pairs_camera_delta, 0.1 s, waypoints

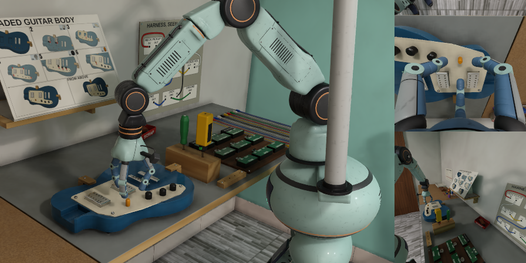R -184 150 1196, -8 94 34, -93 6 -37, 54, tips 0 -36 147, 29 17 146, -30 18 146. Base. Camera 626, 7 -94 -34

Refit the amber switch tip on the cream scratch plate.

position x=+4 y=-50 z=-19 rotation rx=+0.1 ry=-0.1 rz=-0.3 grip=+35 thumb thumb_x=+0 thumb_y=-17 thumb_z=+0 index index_x=+16 index_y=+9 index_z=+0 middle middle_x=-15 middle_y=+9 middle_z=+0 | base forward=+0 left=+0 turn_left=+0.0
